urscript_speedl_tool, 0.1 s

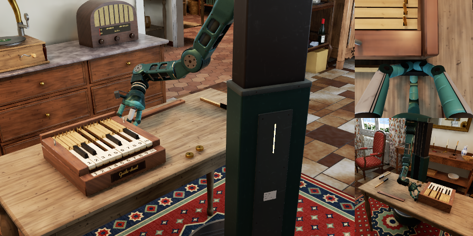R -231 655 1410, -39 87 -32, -23 25 94, 8, tips 0 -10 150, 6 3 151, -18 10 152. Base. Camera 680, -1 40 92, 100 3 0

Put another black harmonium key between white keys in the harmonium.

speedl(in_tool([0.004, -0.005, -0.010, 0.00, 0.00, 0.00]), a=5)
rq_move(255)
set_thumb([0.000, 0.000, 0.000])
set_index([0.000, 0.000, 0.000])
set_middle([0.000, 0.000, 0.000])
set_base([0.000, 0.000, 0.00])
